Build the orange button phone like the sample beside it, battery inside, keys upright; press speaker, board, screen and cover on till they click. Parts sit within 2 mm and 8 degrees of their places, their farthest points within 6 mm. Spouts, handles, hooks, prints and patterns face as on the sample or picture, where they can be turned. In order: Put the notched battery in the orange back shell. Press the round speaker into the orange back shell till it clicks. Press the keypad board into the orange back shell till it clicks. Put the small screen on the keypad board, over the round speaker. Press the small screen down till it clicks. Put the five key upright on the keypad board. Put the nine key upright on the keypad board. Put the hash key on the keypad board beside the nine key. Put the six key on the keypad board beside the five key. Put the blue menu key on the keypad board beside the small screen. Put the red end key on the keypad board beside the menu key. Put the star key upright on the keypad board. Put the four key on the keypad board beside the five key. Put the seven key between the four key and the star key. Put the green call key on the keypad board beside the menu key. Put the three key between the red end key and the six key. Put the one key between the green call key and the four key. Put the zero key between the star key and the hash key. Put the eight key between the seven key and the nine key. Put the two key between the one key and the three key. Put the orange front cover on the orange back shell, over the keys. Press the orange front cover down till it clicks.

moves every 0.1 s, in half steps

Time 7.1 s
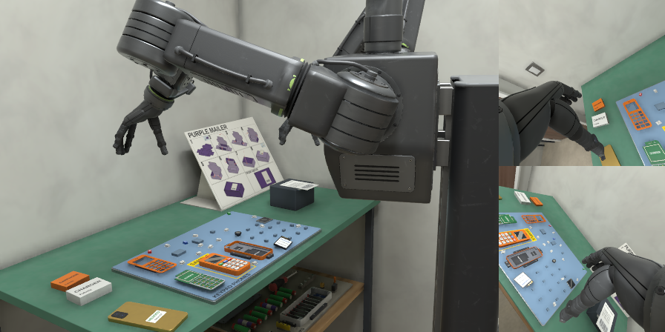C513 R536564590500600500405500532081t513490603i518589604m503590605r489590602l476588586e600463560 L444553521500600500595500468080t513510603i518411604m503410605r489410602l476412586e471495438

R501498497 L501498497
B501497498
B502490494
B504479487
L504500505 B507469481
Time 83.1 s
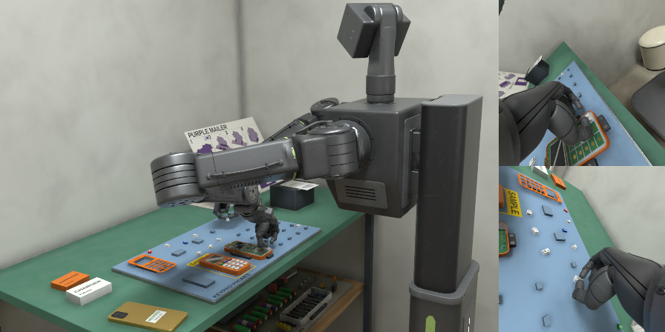C513 R483625604500600500400500493000t515530590i516547592m505536559r492534552l482533547e565554646 L512628560500600500444500417008t515475591i515445592m505464562r492466555l482467550e469560478

L453486518500504500500t500498499i500503499m500500498r500500499l500500499
L415486531500506500500t500498500i500503500m500500501r500501500l500501500
L384484544500508500500t500500499i500502500m500500499l500500499
R502500499 L359484553501510502500t500500499i500502499m500500499r500500499l500500499
L346488557501510502500t500499501i500501500m500500501r500500501l500500501e494510545
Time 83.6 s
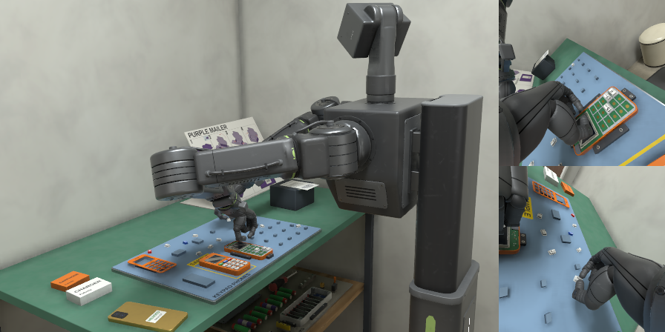C513 R484624603500600500401500486000t515530590i516547592m505536559r492534552l482533547e565553646 L494626567500600499441499420004t515473589i515449591m505464561r492466555l482467549e468558481

L339494558501510502500t500500501i500502499m500500501r499500500l501500500e495518560
R505498496500494500500 L341502557502510499500i500500501r500500501l500500501e496522577
R513498481500470500500 L349508555502510499500t500499500i500501500
R523496465500442500500 L363514551501510502500t500498499i500502499m500499498r500500499l500500499
R532494450500418500500 L391524540501508502500t500499500i500501500m500499501r499500500l501500500
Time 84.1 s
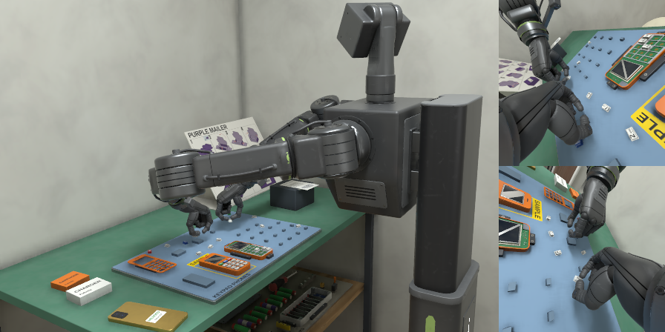C513 R485625601501600500404501473000t515530590i516547592m505536559r492534552l482533547e565552646 L463626579501600500435500424002t515472590i515450591m505464561r492466555l482467550e468562496

R535494442498406501500 L421532529i500499500m500500501
R536494436498400501500 L452530516r500500501l500500501
R537496434498398501500 L477522507
R537498434498396501500 L494512501
R539498433498394501500e472556478 L502506499499502503500
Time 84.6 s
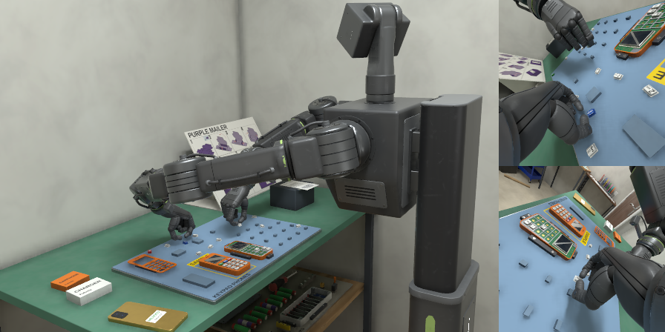C513 R492624589501600501442502419000t515530590i516547592m505536559r492534552l482533547e563554645 L452631583501600500433500426002t515472590i515449591m505464562r492466556l482467550e470567506

R537500434496394502500e461550468
R537504434497396499500e452542459
R537506434497396499500e443534449
R538508436498396501500e441528444
R538508436498396501500e437522437 L502498499
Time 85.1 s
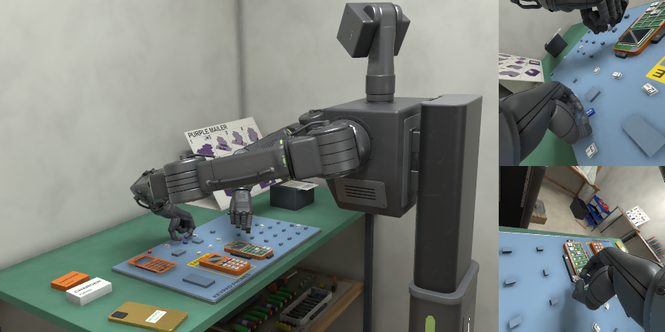C513 R499625576500600500511500401000t515530590i516547592m505536559r492534552l482533547e554562637 L452632583500600500433500426002t515472590i515449591m505464562r492466556l482467550e470567506

R538508436500398500500e434508430
R535508439500402500500e430486422
R532510445500412500500e431464420
R526510457500430500500e445460431
R521510470500448500500e462474447
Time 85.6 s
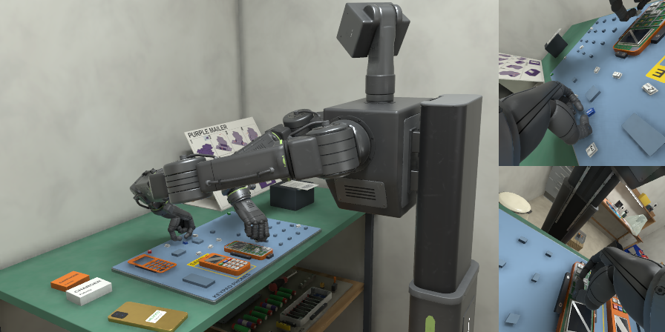C513 R505627564500600500569500428000t515530590i516547592m505536559r492534552l482533547e540559623 L452631583500600500433500426002t515472590i515449591m505464562r492466556l482467550e470567506

R514508482500468500500e478492466
R508508494e490502483
R504506498e497504493
hold
hold
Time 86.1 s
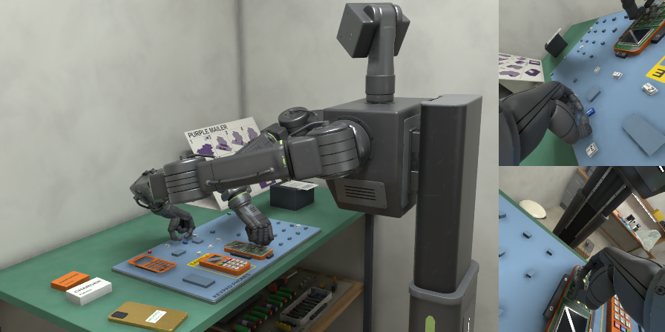C513 R507629562500600500579500438000t515530590i516547592m505536559r492534552l482533547e538558619 L452631583500600500433500426002t515472590i515449591m505464562r492466556l482467550e470567506

hold
hold
R502500499502502499500 L509502496
R501502497502504499500 L515506491
R501504497 L515508491
R501506497 L510508493
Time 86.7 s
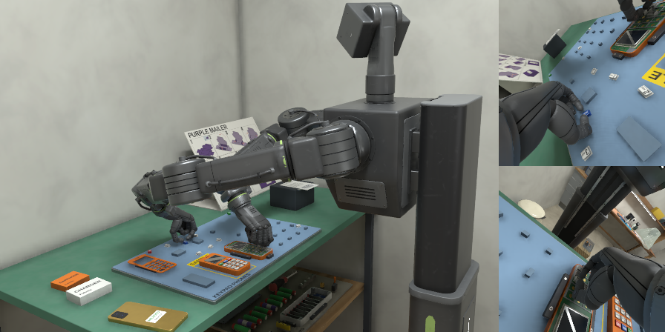C513 R506630561500600501578500437000t515530590i516547592m505536559r492534552l482533547e537558618 L453633582500600500433500426002t515472590i515449591m505464562r492466556l482467550e470568505

hold
hold
hold
R503500501 Lt500497500i500502500
Rt500501500i500499500 Lt500495500i501504500
Rt500499500i500501500 Li501504500
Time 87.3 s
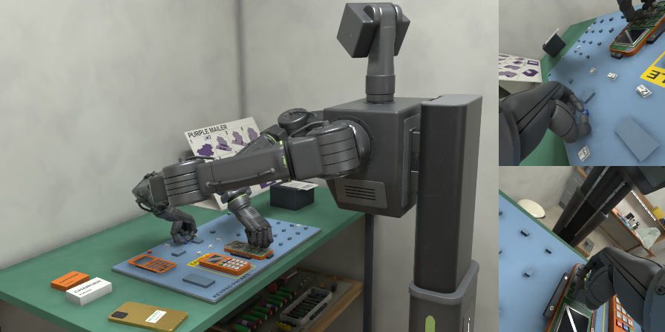C513 R506630561500600501578500437000t515530590i516547592m505536559r492534552l482533547e537558618 L453633581500600500433500426000t515469590i515451591m505464562r492466556l482467550e470568504

R503498501t500498500i500502500 Lt500496500i501505500
Rt500497500i500503500 Lt500500499i500501499r500500499
Ri499504500m500500501r500500501l500500501 Lt500499498i500502498m500500498r500500498l500500498
Rm500500502r500500502
Rm500500503 Lt500497499i500502499m500500497r500500498
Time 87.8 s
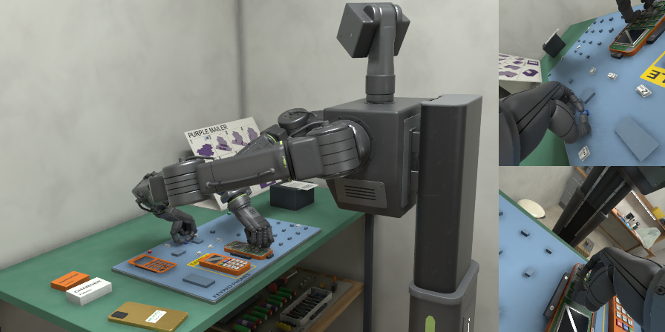C513 R506630561500600501578500437004t515527590i515552592m505536560r492534553l482533548e537558618 L453633581500600500433500426000t515469590i516452591m505464561r492466554l482467549e470568504

Rr500500502l500500501 Lr500499498l501499498
Rl500500501
Rl500500501
Rl501500501
Rr500499501
hold
Rl500500501
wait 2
R504490500 L503490501
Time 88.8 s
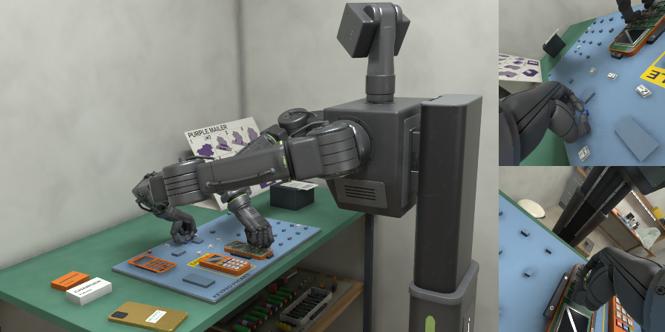C513 R506630561500600501578500437004t515527590i515552592m505536562r492533556l482533550e537558618 L453633581500600500433500426000t514469591i515452592m505464559r492466552l482466547e470568504

R504482503500502500500t500501500i500498500 L504480500500496500500
R504478514495514509500t500502499i500498499r500500499l500500499 L514466496499486503500
R506478526493528519500t500501500i500498500l501500500 L528460489495470504500e487456453
R508480545490548536500t500501499i500498499l500500499e567468596 L549464481490450507500e486444438
R509482562491564546500t500501500m500500498r500501498l500500499e593458613 L567470477486430507500e489428434
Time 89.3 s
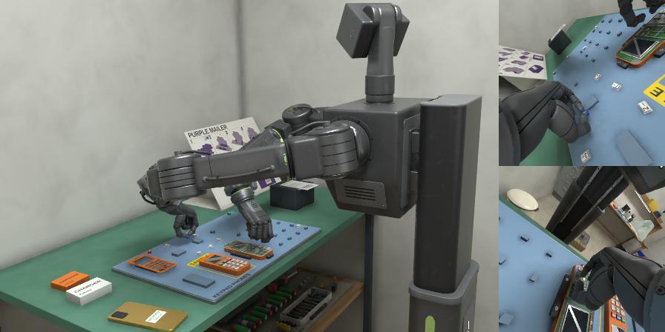C513 R506627564492600499569505427002t515528590i515550591m505536562r492533555l482533550e543555626 L456628580498600497444496418000t514469591i515452592m505464559r492466552l482466547e468562498

R513482574493578552500t499500500i500499500m500500501r500501500l500500501e607446611 L581478471485416505500e492450460
R512482576497586550500t500500501i500501501r500500501l500500501e605434592 L588484467486408504500e498414459
R510482577501588544500e590424564 L591488464491406500500e500420471
R508484574503588534500e578442549 L592492461495404498500
R505488573501590522500 L592496461501402497500
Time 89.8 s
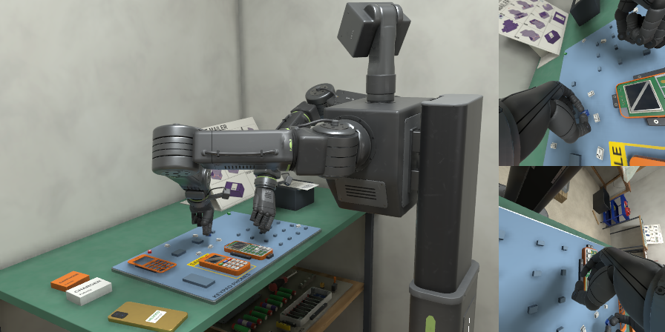C513 R507624581462592514513520403002t515529590i515551592m505536562r492534556l482533550e562542644 L473625573500599485501485401000t514469591i515452592m505464559r492466552l482466547e467547488

R503492572498590510500 L589500465504402500500
R498498576492592497500 L588502465511400504500
R495504580485592487500 L584504467514402507500
R495510584475592481500 L580506469516406510500e499548545
R496514586465592477500 L575510471517414512500e499510587
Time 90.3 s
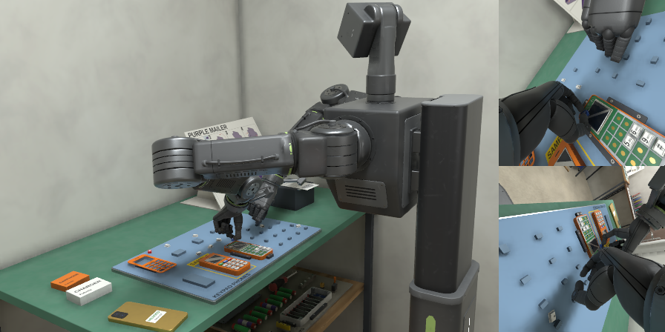C513 R507624597479594528453516413002t515529591i515551592m505536562r492534556l482533550e575545650 L490626565505600492563491423000t514469591i515452592m505464559r492466552l482466547e467554488

R497518583457586478500 L564512476512432512500
R499522578454578482500 L547510482510450511500e514422637
R499528564459564488500 L525510488503470507500e520418617
R501530548468548493500 L509508491e517434578
R502524528479528499500 L501506493e512466539
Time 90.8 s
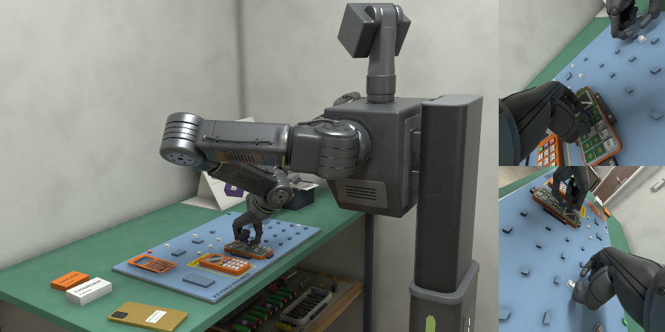C513 R508629611500600504416502445002t515529591i515551592m505536563r492534556l482533550e585552654 L499628562500600500586500449000t514469591i515452592m505464559r492466552l482466547e469545509

R501516511
L498502496500498500500
R501504497500502500500 L499500498
hold
hold
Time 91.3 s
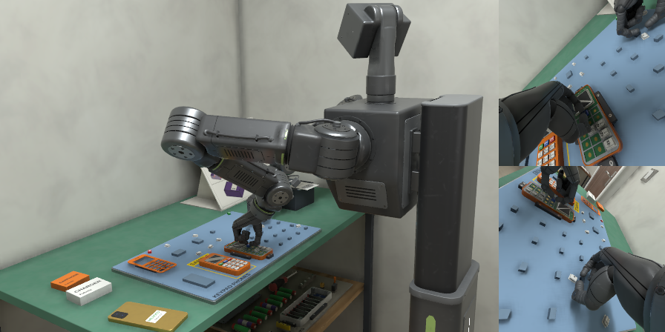C513 R508631613500600500413500450002t515529591i515551592m505536563r492534556l482533550e587554654 L499629562500600500586500450000t514469591i515452592m505464559r492466552l482466547e470543511

hold
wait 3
R500498496 L501498497
L500498496
hold
hold
